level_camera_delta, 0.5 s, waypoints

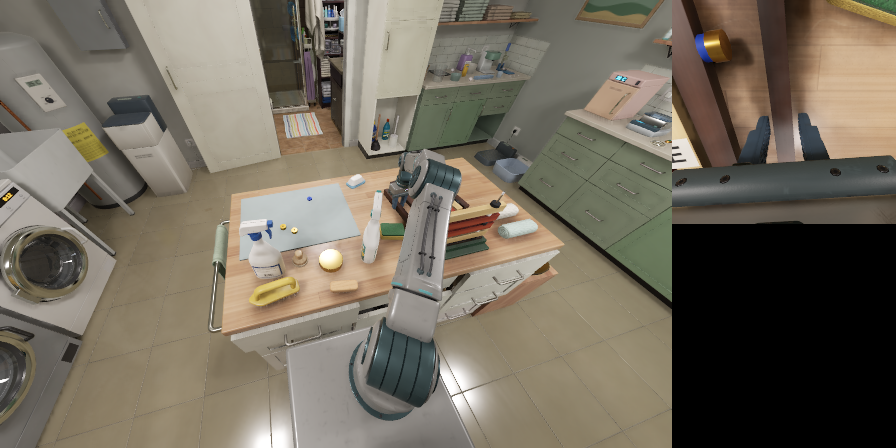R 283 701 746, 0 100 -1, -94 0 -34, 30. Base. Head -14 48. Camera 726, 0 74 67, 100 0 0

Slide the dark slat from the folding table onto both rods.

R500498500500500500479 B500500500
